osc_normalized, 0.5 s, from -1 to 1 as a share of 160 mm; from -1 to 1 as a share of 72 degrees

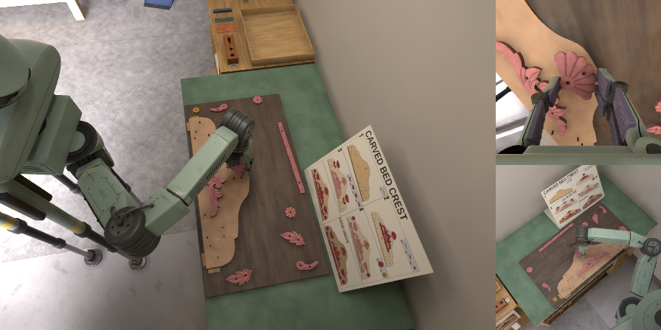R 676 32 92, 0 0 -100, 98 -21 0, 52. Base. Camera 692 -415 1004, 2 45 -90, 100 2 3

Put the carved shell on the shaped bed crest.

[-0.001, -0.148, -0.110, 0.000, 0.003, -0.101, 0.29, 0.000, 0.000, 0.000]
